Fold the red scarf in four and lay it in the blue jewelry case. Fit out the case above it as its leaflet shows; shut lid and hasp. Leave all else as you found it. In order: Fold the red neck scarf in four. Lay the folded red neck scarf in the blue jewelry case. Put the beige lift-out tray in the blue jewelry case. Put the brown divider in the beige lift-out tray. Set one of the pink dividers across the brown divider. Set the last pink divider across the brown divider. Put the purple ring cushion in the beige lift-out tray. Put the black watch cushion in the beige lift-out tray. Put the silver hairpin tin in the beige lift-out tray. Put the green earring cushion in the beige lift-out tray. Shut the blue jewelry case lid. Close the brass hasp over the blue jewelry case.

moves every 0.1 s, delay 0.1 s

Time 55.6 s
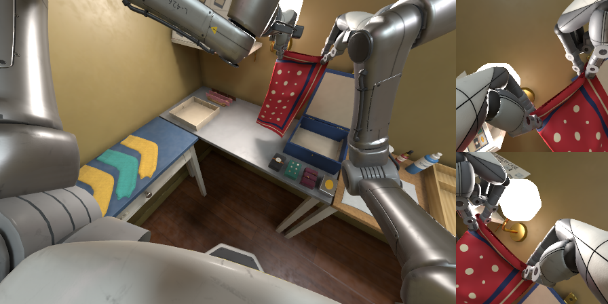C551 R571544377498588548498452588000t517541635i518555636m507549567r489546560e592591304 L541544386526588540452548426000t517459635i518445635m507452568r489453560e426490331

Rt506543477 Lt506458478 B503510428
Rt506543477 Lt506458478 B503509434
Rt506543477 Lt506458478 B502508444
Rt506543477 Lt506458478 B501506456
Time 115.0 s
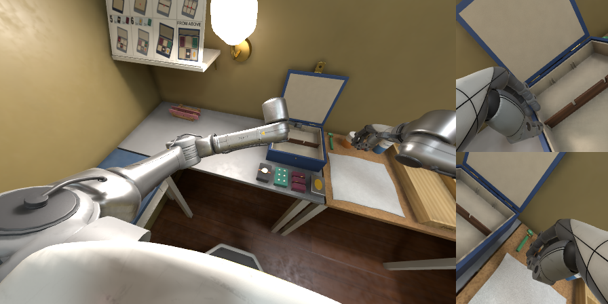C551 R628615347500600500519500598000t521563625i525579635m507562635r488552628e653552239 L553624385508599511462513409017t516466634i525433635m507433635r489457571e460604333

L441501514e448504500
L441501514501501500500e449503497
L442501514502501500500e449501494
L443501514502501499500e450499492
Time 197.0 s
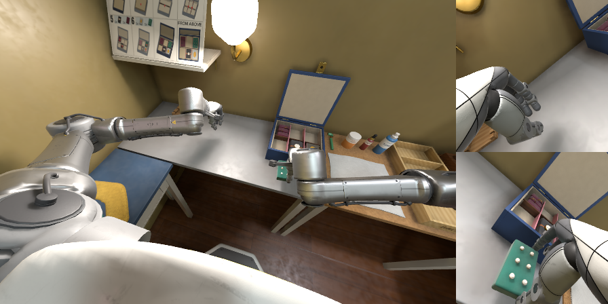C551 R561629334511599501535496594055t511503634i517600636m507548567r489547560e631570283 L486618386504599509462510408017t516466634i526433636m507433635r489457571e390579328

R520480525499501492500t502542495
R528490532499501494500t502542495
R532494535499501495500t502541495e503485499
R532496535500501495500t502541495e503486499
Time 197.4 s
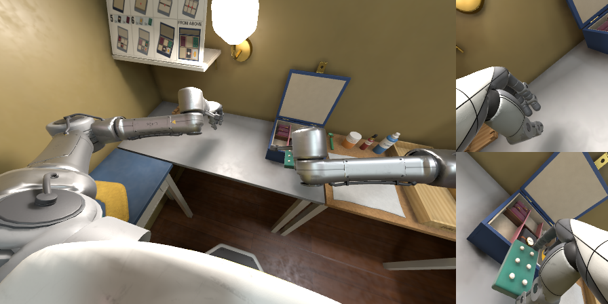C551 R568620343523597499535493593055t511503634i517600636m507548567r489547560e630561286 L486618386504599509462510408017t516466634i526433636m507433635r489457571e390579328

R532495536501501495500t502541495e502487500
R532495536501501495500t503542495
R533496536500501495500t503542495
R532496536500500495500t503541495
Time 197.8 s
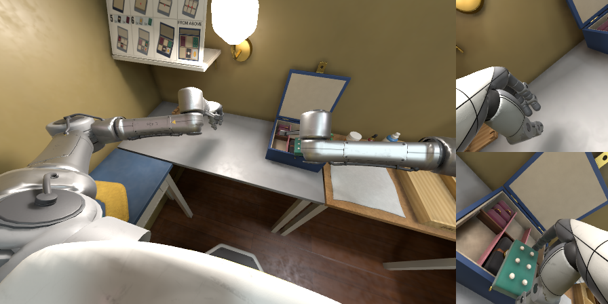C551 R582618358529596497536492593055t511503634i517600636m507548567r489547560e631555286 L486618386504599509462510408017t516466634i526433636m507433635r489457571e390579328

R532496536501500495500t503541495
R532496536501501495500t503541495e493496508
R531497535501501496500t503541495e492496509
R526501530501500496500t503541495e491500510
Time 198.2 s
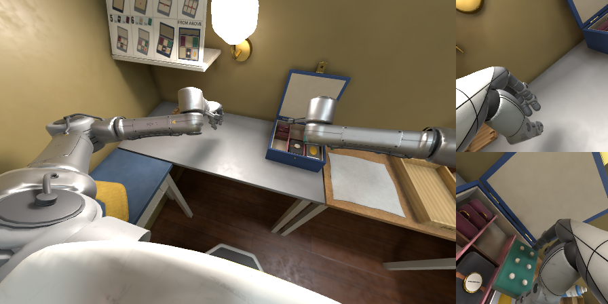C551 R595617373536593496537490592055t511503634i517600636m507548567r489547560e629554289 L486618386504599509462510408017t516466634i526433636m507433635r489457571e390579328

R521507522501500497500t503541495
R513509513t503541495
R505509505t503541495
Rt503541495
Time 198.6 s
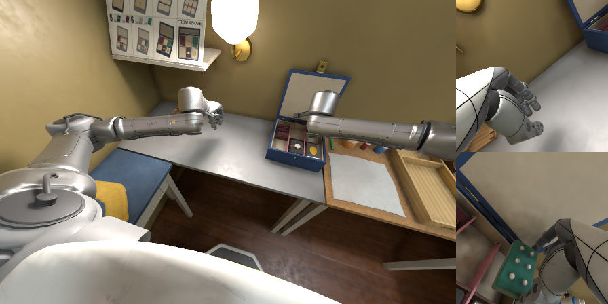C551 R604619384539592495537489592055t511503634i517600636m507548567r489547560e627554291 L486618386504599509462510408017t516466634i526433636m507433635r489457571e390579328

Rt503541495
R500500499t503541495
Rt503541495
Rt503541495
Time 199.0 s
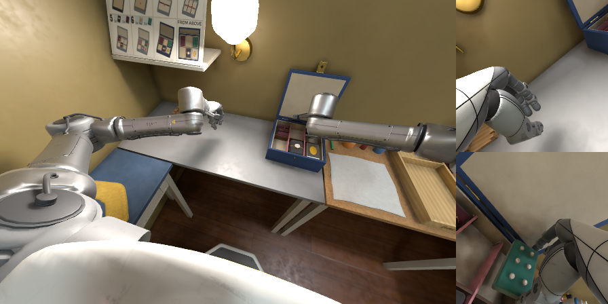C551 R604621384539592496537488592055t511503634i517600636m507548567r489547560e627555291 L486617386504599509462510408017t516466634i526433636m507433635r489457571e390579328

R501504498501500499500t503541495
R501510497t503541495
R501514497t503541495
R501514498t503541495
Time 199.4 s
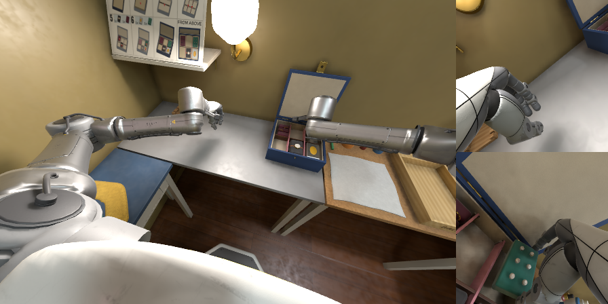C551 R605623384540591497537487592055t511503634i517600636m507548567r489547560e626557291 L486618386504599509462510408017t516466634i526433636m507433635r489457571e390579328

R501513498t504541495
R500509499t504541495
R500504499t504541495
Rt504542495
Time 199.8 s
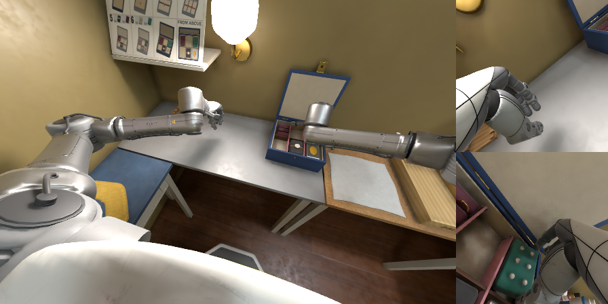C551 R605628384540591497537487592055t511503634i517600636m507548567r489547560e626560291 L486618386504599509462510408017t516466634i526433636m507433635r489457571e390579328

Rt504542495
Rt504542495
Rt503532498i501469499
Rt501511501i500490501
Rt500499500i500501500
hold
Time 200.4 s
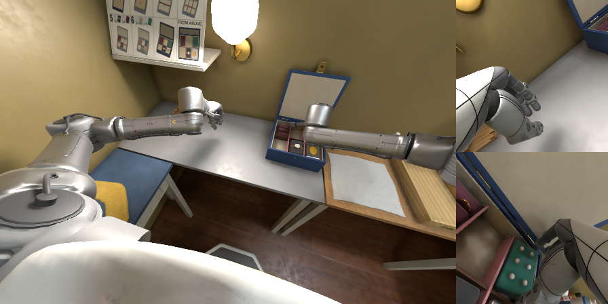C551 R605629384540591497537487592057t510501634i517600636m507548567r489547560e626561291 L486618386504599509462510408017t516466634i526433636m507433635r489457571e390579328

Rt500501500
Rt500501500i500502500
Rt500499500i500505500
Rt499495500i500510498m500499504r500498503
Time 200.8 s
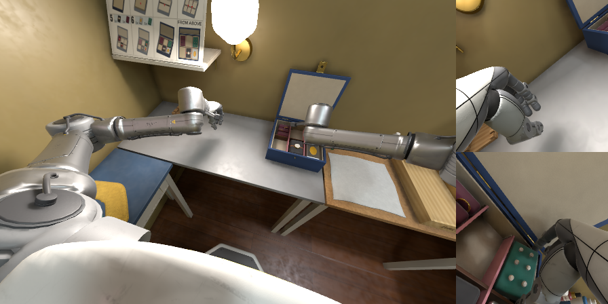C551 R605629384540591497537487592059t510499634i517600637m507548567r489547560e626561291 L486618386504599509462510408017t516466634i526433636m507433635r489457571e390579328

Rt499493500i500513497m500499506r500497507
Ri499515496m500500507r500497507
Ri500517495m500500507r500499506
Ri499516495m500500506r500500504
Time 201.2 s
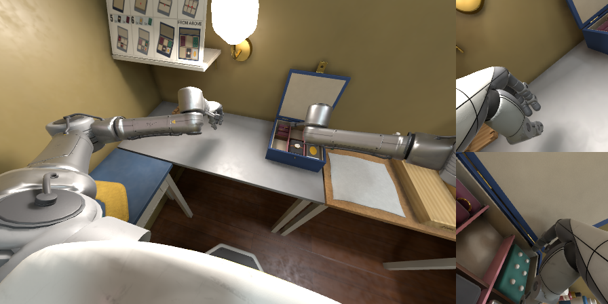C551 R605629383540591497537487592067t509492633i517602637m507548574r489544567e626561291 L486617386504599509462510408017t516466634i526433636m507433635r489457571e390579329

Rt500501500m500499505r500500503
hold
Ri500511497
Ri500510497r500500501
Ri500508498
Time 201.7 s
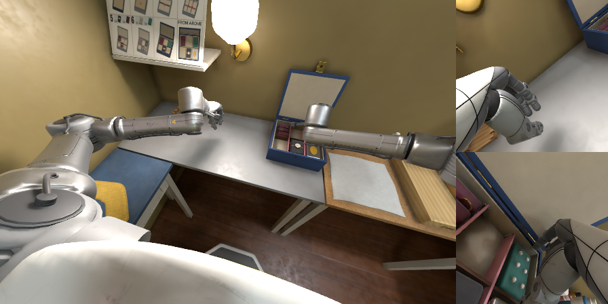C551 R605629383540591497537487592067t509492633i516605635m507547580r489544571e626561291 L486618386504599509462510408017t516466634i526433636m507433635r489457571e390579329

Ri500507498
Ri500506499
Ri500505499
Ri500504499
Ri500503499
R500496499t501504500i500497500
R500491499t501508500i500494500
R500483498t502510500i500491500e500489502
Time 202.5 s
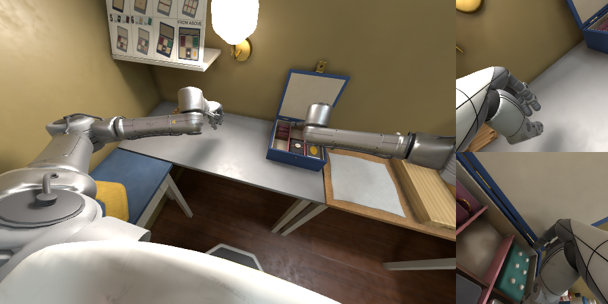C551 R605628383540591497537487592064t510495634i516603635m507547580r489544571e626560291 L486618386504599509462510408017t516466634i526433636m507433635r489457571e390579328

R499475496t502510500i500490500e503484499
R498471494503499500500t502510500i500490500e506484496
R497472490506498501500t502511500i500489500
R496473486510497501500t502511501i500489500
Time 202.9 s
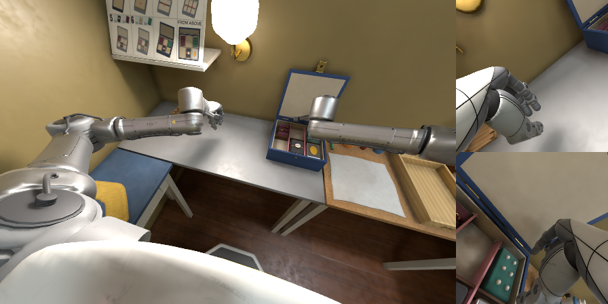C551 R604619382540592500536484592044t512508634i517590636m507547580r489544571e628555290 L486618386504599509462510408017t516466634i526433636m507433635r489457571e390579328

R495476482513496502500t502511501i500495500
R495480483513496502500i500495500
R496486487510497501500t500501499i500495499
R497492492506498500500t500512497i501482496m500500497r500500497
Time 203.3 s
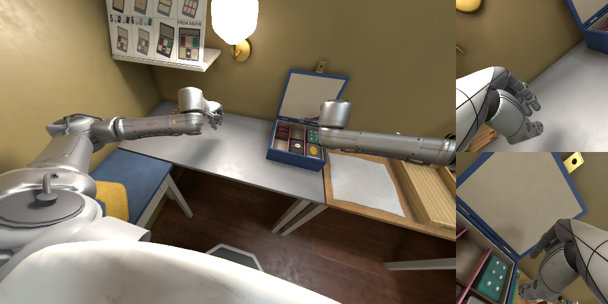C551 R602609377538591518532470590028t513520635i517582636m507547580r489544571e635553282 L486618386504599509462510408017t516466634i526433636m507433635r489457571e390579328

Rt500499500i499500500m500501500r501500500
Rt500499500i500503501m500500501
Rt499496501i499509502r500500502
Rm500500501
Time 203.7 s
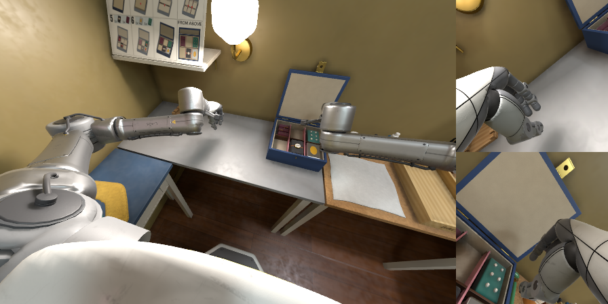C551 R602608376537590521530466589025t514521634i517578635m507547580r490544571e637553279 L486618386504599509462510408017t516466634i526433636m507433635r489457571e390579328

R499495499501499501500t500501500
R499489500504499501500
R498479502507498501500e503494496
R497468503511496501500e505490494
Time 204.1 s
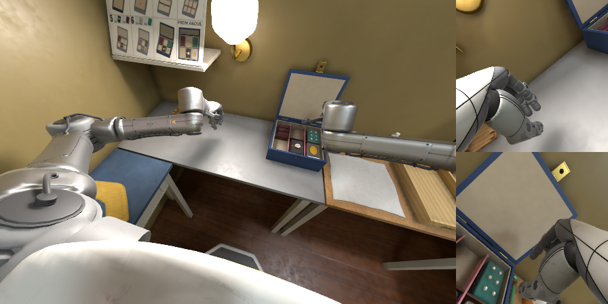C551 R601605376536590525530464588026t514521634i516580636m507547580r489544572e637553278 L486618386504599509462510408017t516466634i526433636m507433635r489457571e390579328

R497459505515495502500
R497455507517495502500
R498455511516495502500
R498461515515495502500e502497497
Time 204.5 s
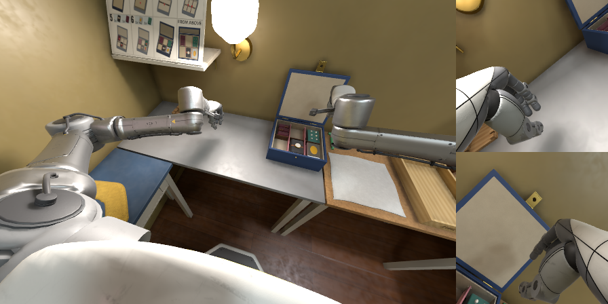C551 R600588380532583545525447581026t514521634i516580636m507547580r489544572e640549274 L486617386504599509462510408017t516466634i526433636m507433635r489457571e390579329

R499468521515495502500e499499501
R499475527514496502500
R500480530512496502500
R501484530511497501500
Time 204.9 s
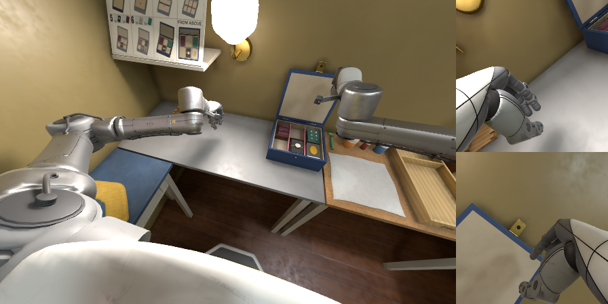C551 R599575391526574562522433571026t514521634i516580636m507547580r489544572e640548275 L486617386504599509462510408017t516466634i526433636m507433635r489457571e390579329

R502488528510497501500
R503493525507498501500e491509512
R504498523504498500500e491505512
R505502521502499500500
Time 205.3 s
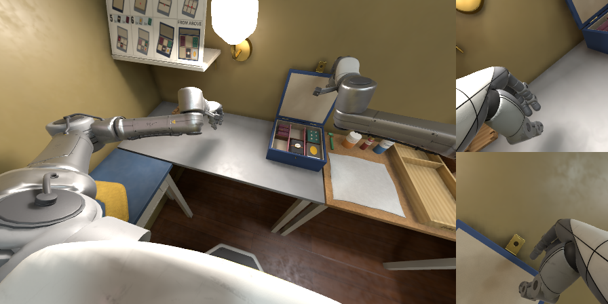C551 R600572403523567570521426564026t514521634i516580636m507547580r489544572e637553279 L486618386504599509462510408017t516466634i526433636m507433635r489457571e390579328

R506505518
R506505517
R505504513
R504502509
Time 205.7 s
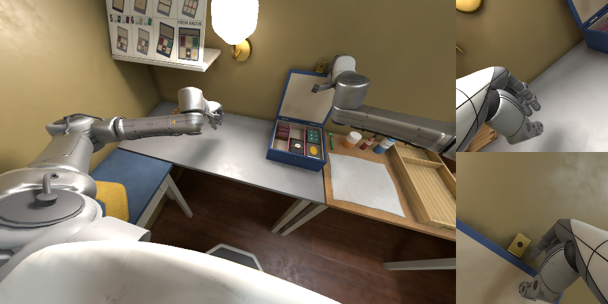C551 R602573411523567571521425563026t514521634i516580636m507547580r489544572e634554283 L486618386504599509462510408017t516466634i526433636m507433635r489457571e390579328

R502501504
hold
hold
R501501501i500504500
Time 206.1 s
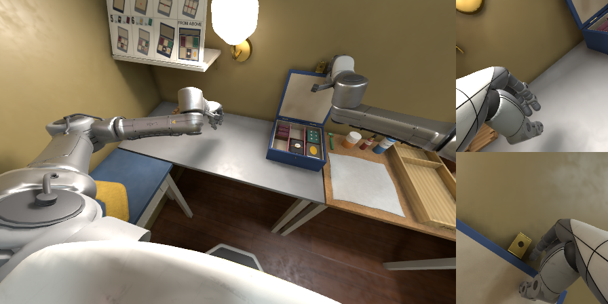C551 R603574413523566572520425563024t514521634i516577635m507547580r489544572e633556285 L486618386504599509462510408017t516466634i526433636m507433635r489457571e390579329

hold
R501503500i500506501
R500507499
R500511498i499507501e498505502
R500512499e498506501
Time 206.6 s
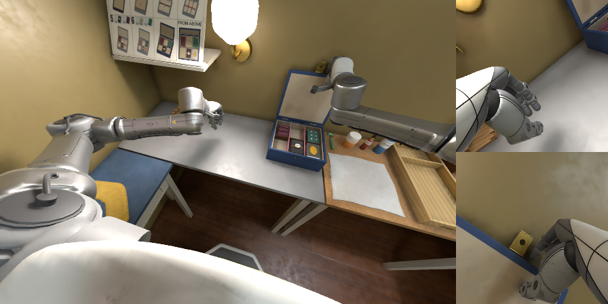C551 R603575413523566572520425563025t514521634i517579635m507547580r489544572e633556285 L486618386504599509462510408017t516466634i526433636m507433635r489457571e390579329

R501509499i499506501e498504502
R501505498
R500502496
R499500492
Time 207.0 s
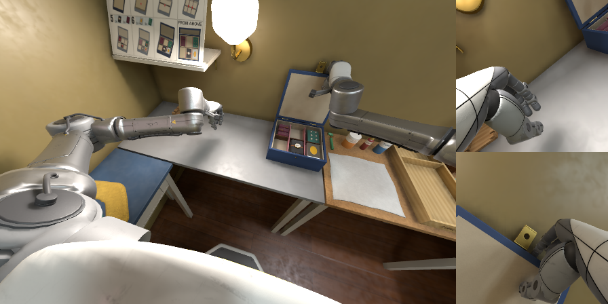C551 R602578412523566572520425563027t514521634i516582636m507547580r489544572e633558284 L486618386504599509462510408017t516466634i526433636m507433635r489457571e390579329

R497499486i500502500
R494497480i500499499
R492496476i500497499
R492496474i500495499e507496491
